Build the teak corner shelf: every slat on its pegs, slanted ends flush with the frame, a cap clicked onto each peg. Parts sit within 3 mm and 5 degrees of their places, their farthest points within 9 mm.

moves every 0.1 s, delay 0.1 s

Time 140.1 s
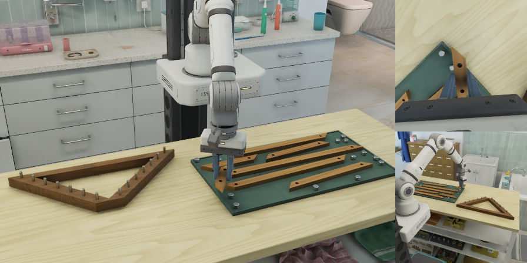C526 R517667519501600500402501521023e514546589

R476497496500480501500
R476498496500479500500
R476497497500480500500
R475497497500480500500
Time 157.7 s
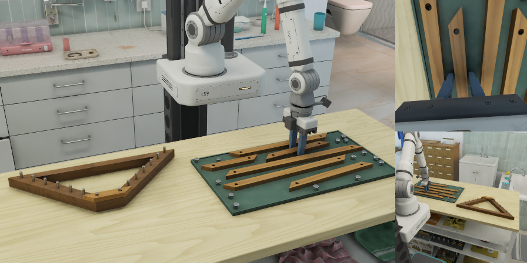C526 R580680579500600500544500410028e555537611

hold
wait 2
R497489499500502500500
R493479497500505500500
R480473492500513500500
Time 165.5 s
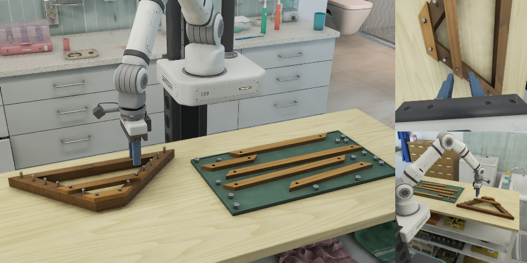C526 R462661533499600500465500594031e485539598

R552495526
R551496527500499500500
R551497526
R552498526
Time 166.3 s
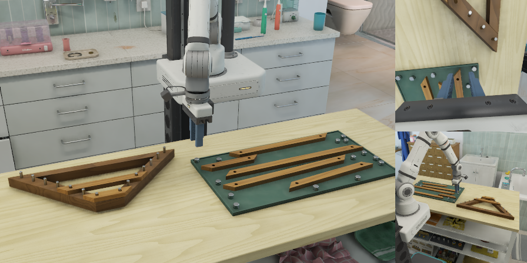C526 R504659554498600500464500593031e507524609

R551502526
R552502526
R552504526
R552504526
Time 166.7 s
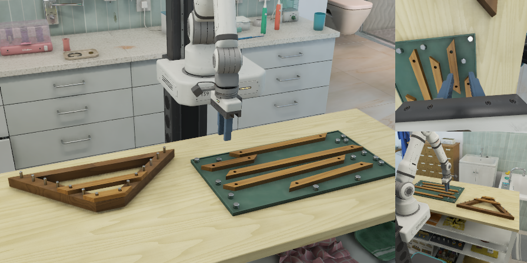C526 R524659564499600499463500593031e517521614

R551506526
R551507526501499499500
R551509526
R551511526
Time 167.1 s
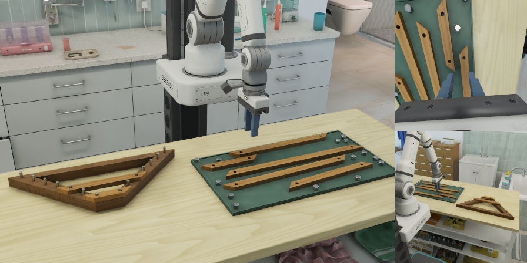C526 R545662575499600499463500593031e529521618

R548514524
R543517521
R533519516
R520519510
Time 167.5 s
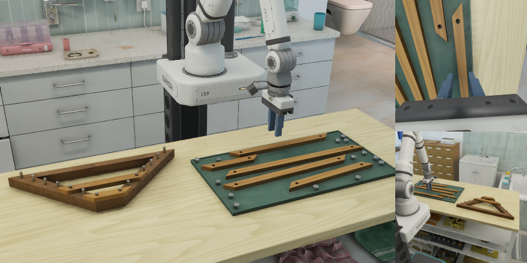C526 R564667584499600500462500593031e542524619

R510514505
hold
hold
hold
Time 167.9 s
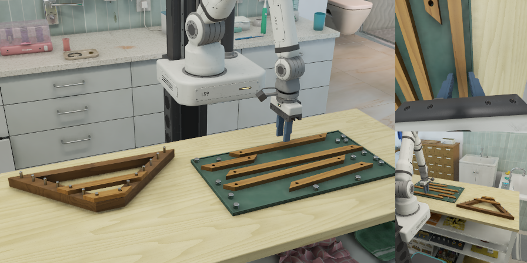C526 R570673587499600500462500593031e548528617

hold
R499507500
R499513500
R499516500
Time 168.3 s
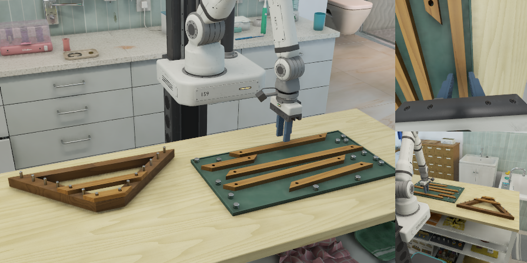C526 R570673587500600500462500593031e548528617

R500514499
R500511500
R500508500
hold
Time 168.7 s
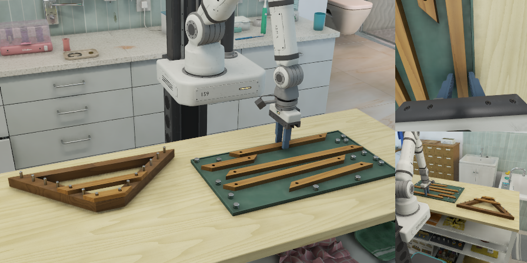C526 R570679587500600500462500593031e550533613

hold
hold
R500500500500500500469
hold
hold
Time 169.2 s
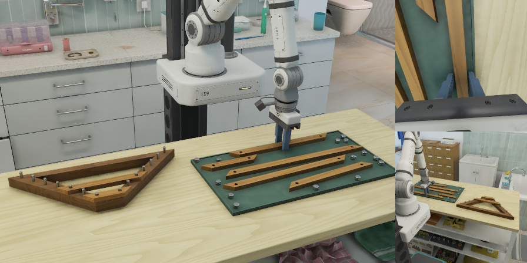C526 R570680587500600500462500593031e551533613

hold
hold
hold
hold
hold
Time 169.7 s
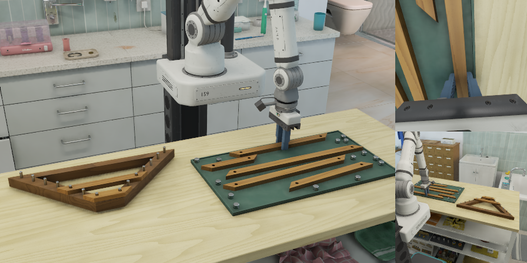C526 R570680587500600500462500593023e551533613

R498490500
R494481498
R480475493
R465477487
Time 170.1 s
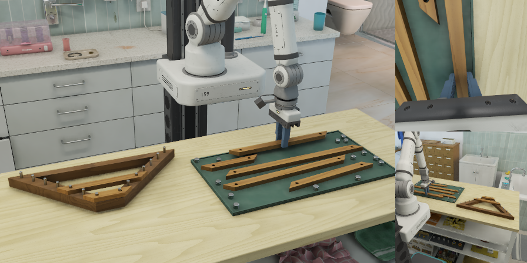C526 R569677587500600500462500593023e549531614

R452481482
R446485479
R444488479
R444490478
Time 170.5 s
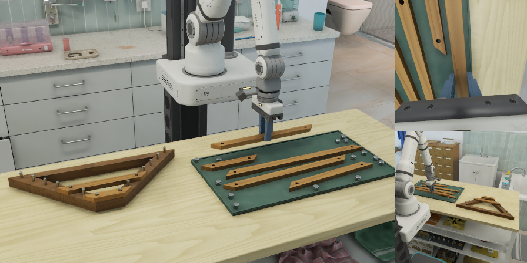C526 R552669580500600500462500593023e535525615

R443493478
R443494478
R442495478500501501500
R443495477
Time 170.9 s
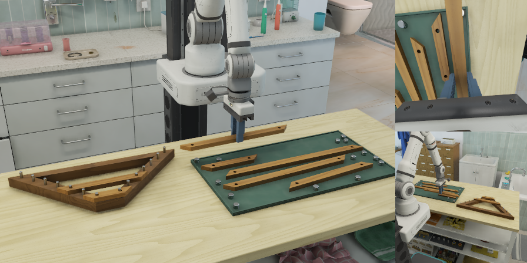C526 R529666572500600500462500593023e521523612

R443496478
R443496477
R442497478
R442498477
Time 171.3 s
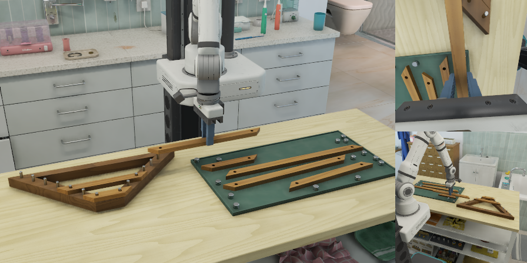C526 R507664563500600501463499593023e508524610

R442498478
R443498477
R443499478
R443500477
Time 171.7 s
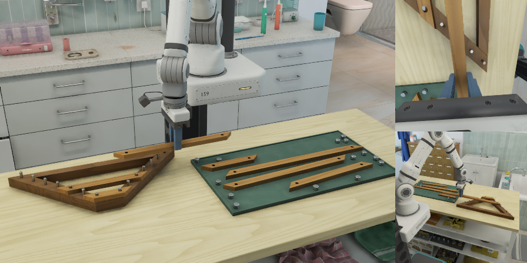C526 R484663555500600501463499593023e495528607

R443500478
R443500478
R443501478499501500500
R444502478
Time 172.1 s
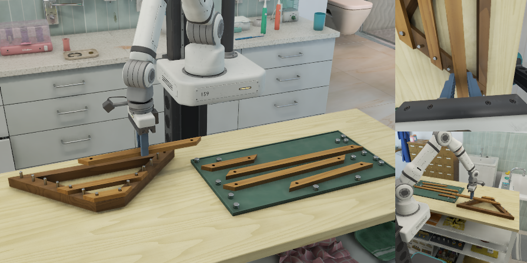C526 R461663546500600501463499593023e483534603

R447503480
R454504482500500501500
R467506487
R480508492
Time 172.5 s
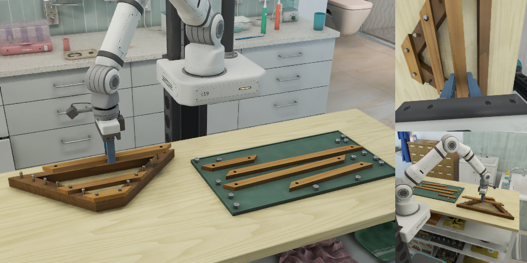C526 R440665538500600500464500593023e472543599

R491506497
hold
hold
hold
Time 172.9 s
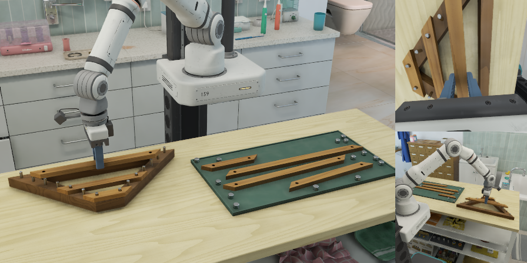C526 R434667536500600500464499593023e469547598

hold
R501502500500501500500
R501505500
R501506500
R500504500
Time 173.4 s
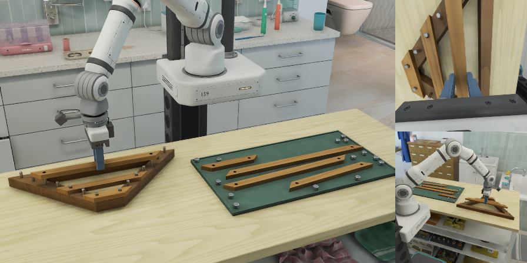C526 R435669536499600500465499594023e469548597

R499502499
hold
R500501500
R501501501
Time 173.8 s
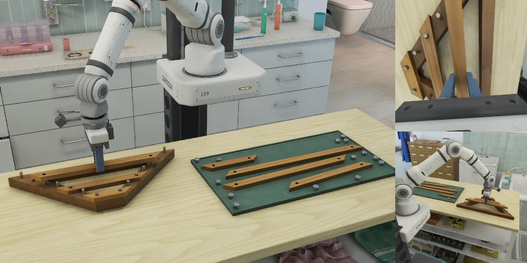C526 R434669535500600500465499594023e469549597

hold
R501501501
R500501501
R499502500
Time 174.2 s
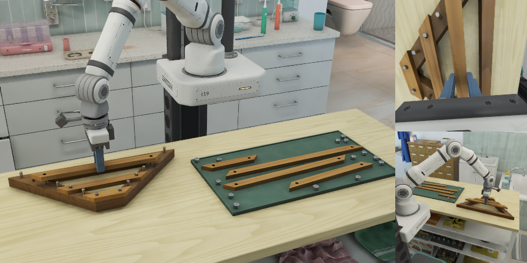C526 R434670536499600500465500594023e469549597

R500504500
R500506500
R500508500
R500509500
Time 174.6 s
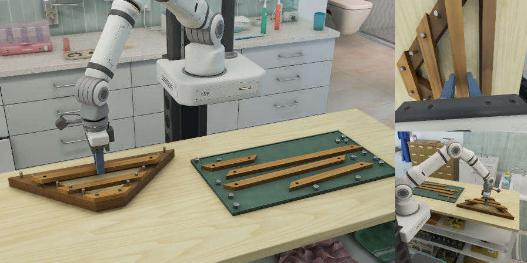C526 R434672536500600500465499594023e468550596

R500507500
R500505500
hold
hold
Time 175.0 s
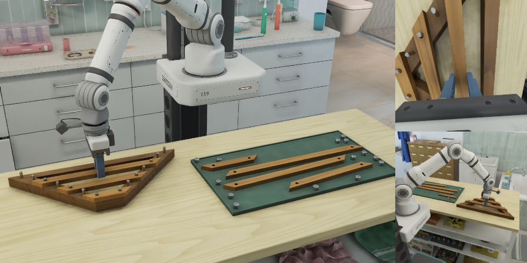C526 R434674536500600501465499594023e468552595

R500501500500500500510
R500501500500500500508
hold
hold
R500498500
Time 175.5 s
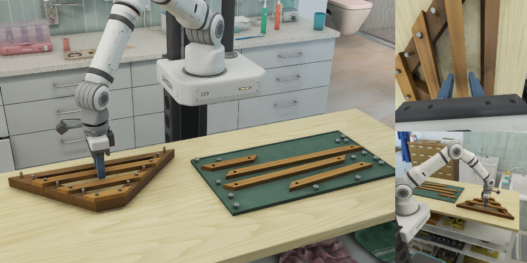C526 R434675536500600501465499594031e468552595

R501490500
R504481501
R516475503
R531475507
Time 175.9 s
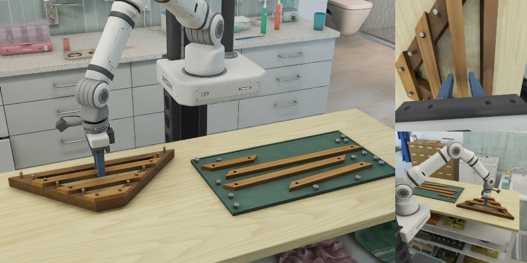C526 R435671536500600501465499594031e468550596

R545479509
R553484510
R556489511
R556491512
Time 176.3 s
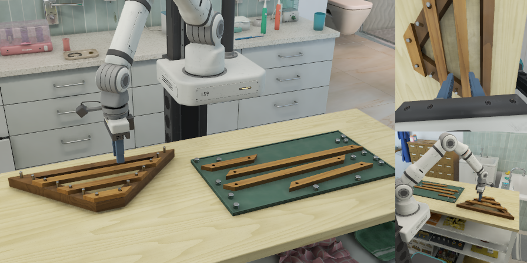C526 R451663539499600500465500594031e478539600

R556493512
R556494511
R557496511
R557497511
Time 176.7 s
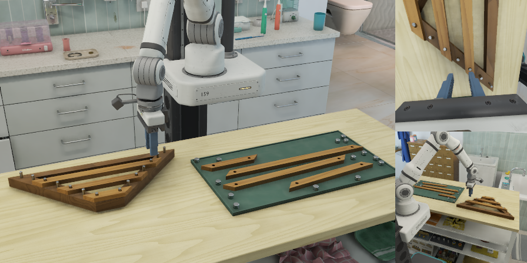C526 R473660543499600500465500594031e490532603

R557497512500499500500
R556498512
R556499512
R556500511
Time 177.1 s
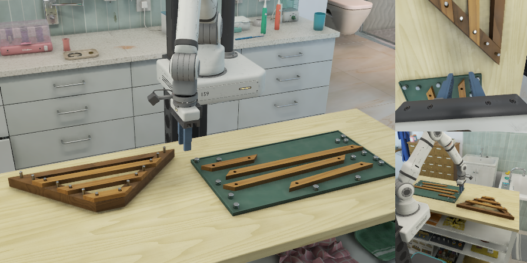C526 R496659548499600500464500593031e502527606

R557501511
R557501511
R557502512
R556503511
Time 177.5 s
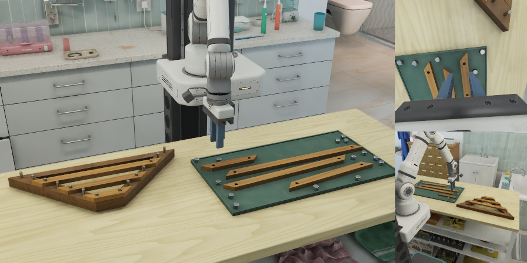C526 R518659552499600500464500593031e514525608

R556504511
R556505511500499499500
R556506511
R556508511
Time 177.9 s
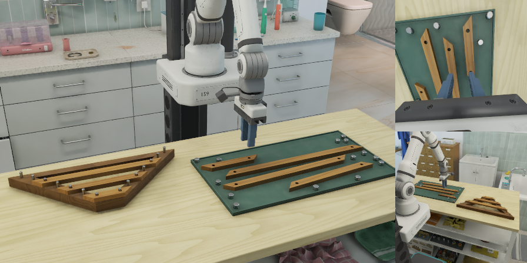C526 R541661556499600500464500593031e526526610

R556510511
R555512511
R549515510
R542518509
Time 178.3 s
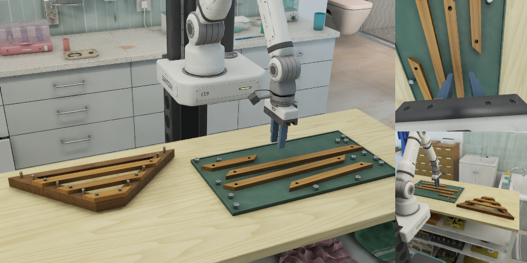C526 R563664561499600500463500593031e539530610

R528519506
R516517503
R506510501
hold
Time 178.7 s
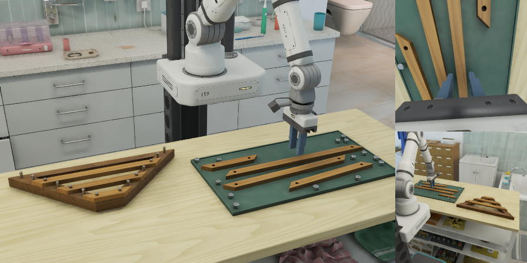C526 R576672563499600500463500593031e548536608

R500500500
hold
hold
R499506500
R499512500
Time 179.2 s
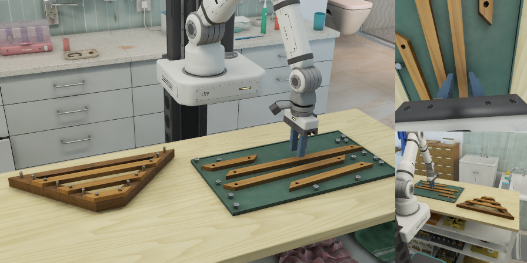C526 R576673563499600500463500593031e549536608

R499516500
R500515500
R500511501
R500507500
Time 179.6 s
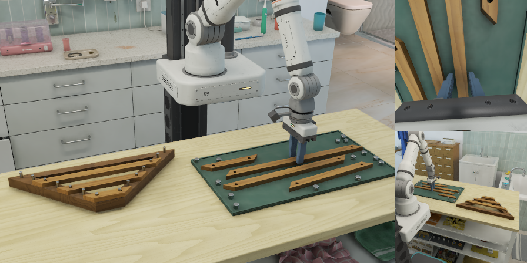C526 R576679563499600500463500593031e550540605

R500503499
R500501500
hold
hold
R500500500500500500469
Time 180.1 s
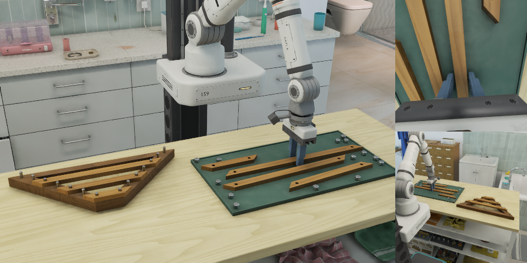C526 R576680563499600500463500593031e551541604

hold
hold
hold
hold
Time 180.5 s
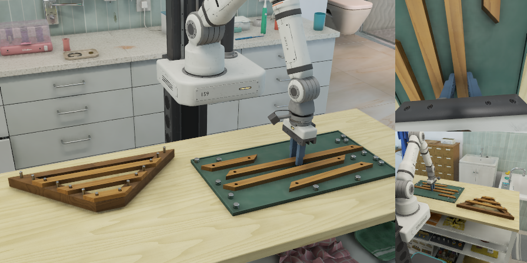C526 R576680563500600500463500593024e551541604

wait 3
R499490500500499500500
R496480500500497500500
R487474499500492500500
R477476499500487500500
R470480497500482500500
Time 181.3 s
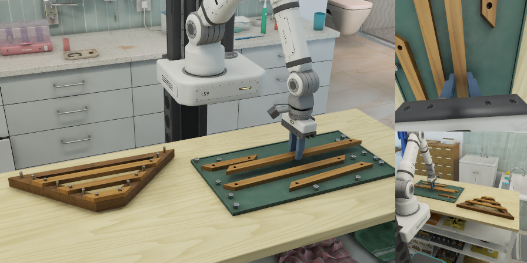C526 R574674563500600500459500591024e548537607

R467484496500480500500
R466488497500480500500
R466490497500480500500
R467491497500480500500
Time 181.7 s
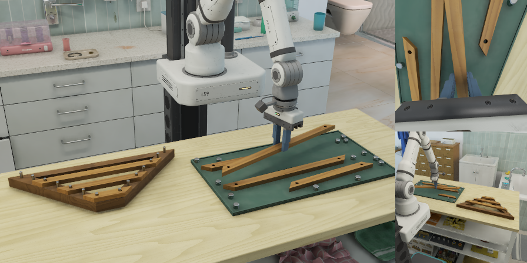C526 R562668562500600500437500577024e539531609

R467492497500480501500
R467493496500480501500
R466494497500479500500
R466495497500479500500
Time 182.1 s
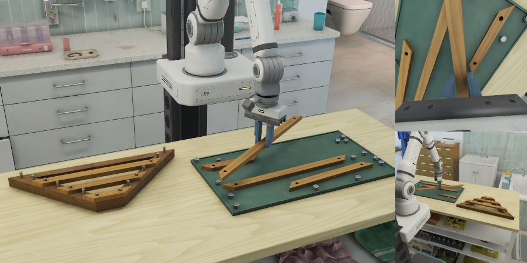C526 R549664561500600500418500557024e531528609

R466494497499480500500
R467495497500480501500
R467496497500480500500
R467496496500480500500
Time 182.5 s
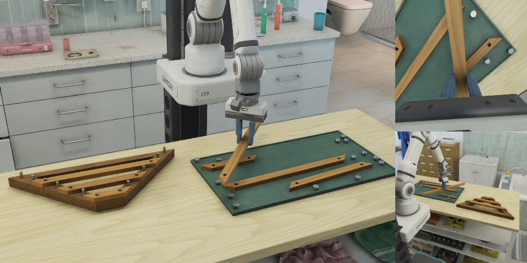C526 R535662559500600500405500531024e523525610

R466496496499480500500
R467496497500479501500
R467497497500479501500
R467498497500480500500
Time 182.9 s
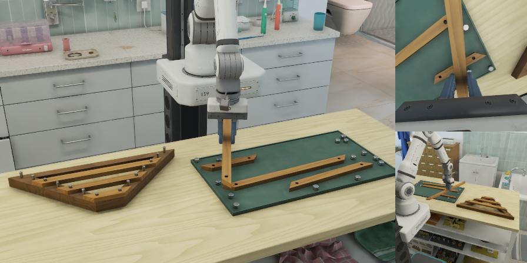C526 R522661558501600500400501503024e516524610

R466498497500480500500
R466497497500480500500
R467497496500480501500
R467498497500480501500
